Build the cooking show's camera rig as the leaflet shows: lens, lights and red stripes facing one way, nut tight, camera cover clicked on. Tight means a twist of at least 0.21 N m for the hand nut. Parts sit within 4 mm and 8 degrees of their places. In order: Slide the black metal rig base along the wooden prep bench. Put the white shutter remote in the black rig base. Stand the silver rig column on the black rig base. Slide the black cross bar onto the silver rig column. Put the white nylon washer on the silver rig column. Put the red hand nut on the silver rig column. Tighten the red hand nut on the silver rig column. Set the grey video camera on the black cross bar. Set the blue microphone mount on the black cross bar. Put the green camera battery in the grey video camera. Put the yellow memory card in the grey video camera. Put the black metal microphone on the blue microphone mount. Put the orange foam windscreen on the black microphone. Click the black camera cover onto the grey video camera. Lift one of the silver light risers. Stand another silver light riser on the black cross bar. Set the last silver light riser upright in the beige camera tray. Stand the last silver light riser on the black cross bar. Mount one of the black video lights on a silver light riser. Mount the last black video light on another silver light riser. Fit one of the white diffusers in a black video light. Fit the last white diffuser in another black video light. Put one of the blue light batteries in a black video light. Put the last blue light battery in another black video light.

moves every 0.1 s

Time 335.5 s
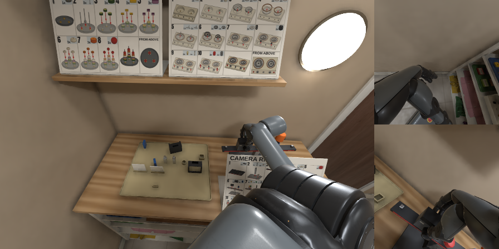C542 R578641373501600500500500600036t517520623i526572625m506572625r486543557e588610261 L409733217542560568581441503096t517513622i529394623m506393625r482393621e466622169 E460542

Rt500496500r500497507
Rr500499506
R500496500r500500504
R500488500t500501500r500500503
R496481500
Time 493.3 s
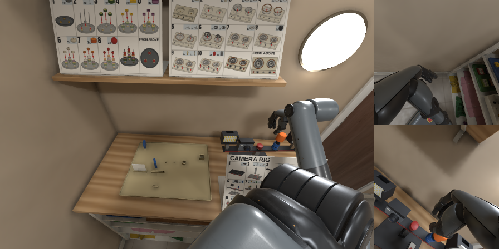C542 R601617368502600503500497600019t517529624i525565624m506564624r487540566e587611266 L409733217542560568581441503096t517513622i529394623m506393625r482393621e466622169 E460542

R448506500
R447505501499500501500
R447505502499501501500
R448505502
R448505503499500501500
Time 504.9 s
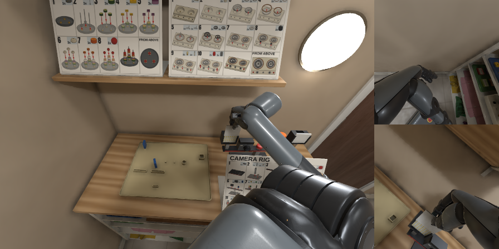C542 R556612370498600505494494600000t517541624i524556625m506554624r486543556e596602269 L409733217542560568581441503096t517513622i529394623m506393625r482393621e465623169 E460542

R500504500
R500504500
R500505500
R500505500
R500505500
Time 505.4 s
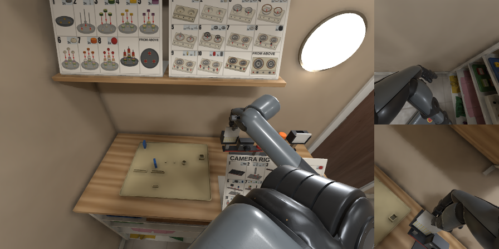C542 R556614370498600505494495600000t517541624i524556625m506554624r486543556e596603268 L409733217542560568581441503096t517513622i529394623m506393625r482393621e465623169 E460542

R500505500
R500505500
R500504500
R500504500
R500505500
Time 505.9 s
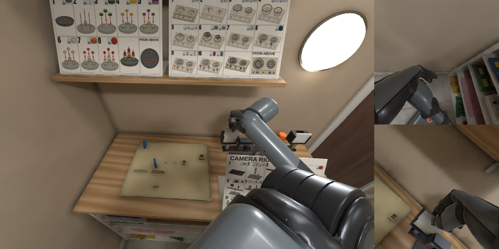C542 R556617370499600505494495600000t517541624i524556625m506554624r486543556e596603267 L409733217542560568581441503096t517513622i529394623m506393625r482393621e466623169 E460542

R500505500
R500505500
R500505499
R500505499
R500504500e502499499
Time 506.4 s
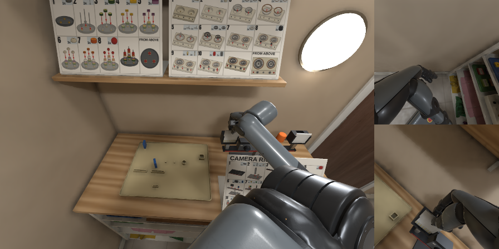C542 R556620370499600505494495600000t517541624i524556625m506554624r486543556e595604266 L409733217542560568581441503096t517513622i529394623m506393625r482393621e466623169 E460542

R500504500e502499499
R500505500e500500498
R500505500
R500505500
R500505500
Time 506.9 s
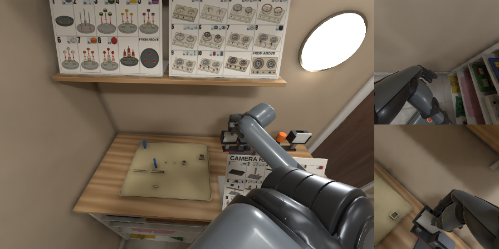C542 R556622370499600505494495600000t517541624i524556625m506554624r486543556e595603265 L409733217542560568581441503096t517513622i529394623m506393625r482393621e466623169 E460542

R500505500
R500505500
R500505500t504523490m500486492
R500504500
R500503500
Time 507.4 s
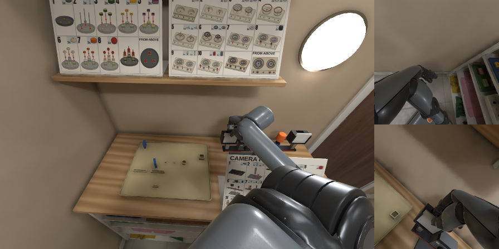C542 R556625370499600505494495600000t517541624i524556625m506554624r486543556e595604264 L409733217542560568581441503096t517513622i529394623m506393625r482393621e466622169 E460542

R500502500
hold
hold
Rt502519492i499488495m500489494
Rt501507498i500495499m500496498
Rt500499500i500501500m500501500
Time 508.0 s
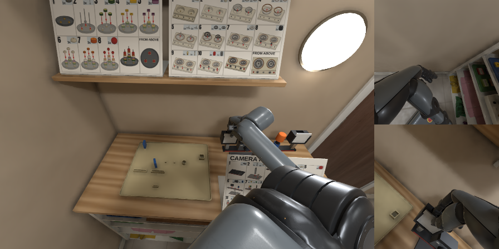C542 R556625370499600505494494600000t517540624i524556625m506554624r486543556e595604264 L409733217542560568581441503096t517513622i529394623m506393625r482393621e466623169 E460542

Rt500499500
Rt500499500i500502500m500502500
Rt500499500i500502500m500502500
Rt500494500i501505500m500505500r500500501
Rt500492499i501508499m500507499r500499505
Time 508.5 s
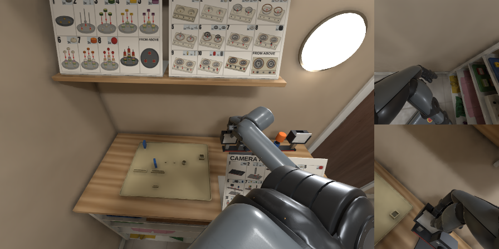C542 R556626370499600505494494600005t517537624i525559625m506558624r486543557e595604264 L409733217542560568581441503096t517513622i529394623m506393625r482393621e466622169 E460542

Ri500505500m500506500r500497506
Rt500497500i500501500m500502500r500498507
R500499500t500499500r500499505
R500493500r500500504
R499485500
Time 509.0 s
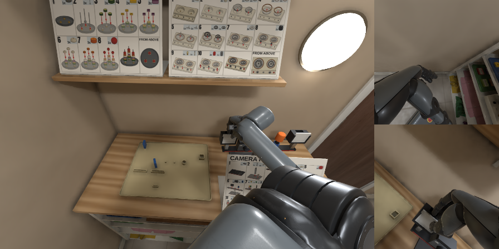C542 R556624370499600505494494600015t517531623i525563625m506562624r487541565e595604264 L409733217542560568581441503096t517513622i529394623m506393625r482393621e466622169 E460542

R494478499500499500500
R486474499500496499500
R472484499500491498500
R457498499500486498500t500497500i500503500m500503500
R450507500500484498500t500493500i501507500m500507500
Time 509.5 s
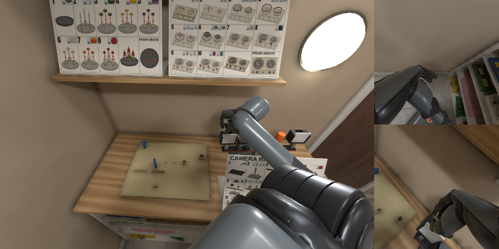C542 R544616370500600506481495598016t517530623i525563625m506563624r487541566e596602273 L409733217542560568581441503096t517513622i529394623m506393625r482393621e466623169 E460542

R449510500500484497500
R449511500500483497500e495496530
R449511501500483498500
R449511502501483498500
R449511503501483498500
